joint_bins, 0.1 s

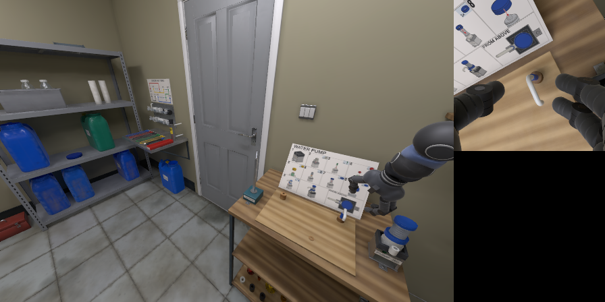R joints 128 27 -128 111 -48 -2 -68, 848 -75 200, 47 14 -87, -42 -83 -36, 58, tips 0 -41 177, 15 39 178, -15 39 178. Torso joints 572. Base. Camera 128 54 641, 70 57 -42, 63 -78 -1

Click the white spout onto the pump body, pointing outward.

118 129 134 126 125 122 103 97 128 128 128 128 128 128 128 128 128 128 128 128 128
